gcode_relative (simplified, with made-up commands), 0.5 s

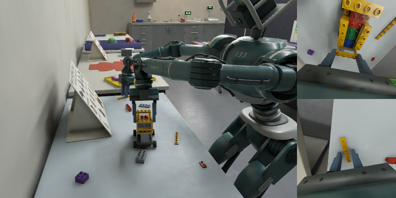R 523 -523 22, 15 9 -98, -47 88 1, 29. L 498 67 128, 4 34 -94, -99 12 0, 62. Base. Camera 642 894 533, -18 -92 -36, -98 19 0

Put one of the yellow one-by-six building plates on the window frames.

T1 G91 G1 X0.4 Y0.3 Z-6.2 A-0.3 B-0.3 C0.0 S0.3
T2 G91 G1 X-1.8 Y-1.6 Z-5.5 A0.0 B0.0 C0.0 S52.8
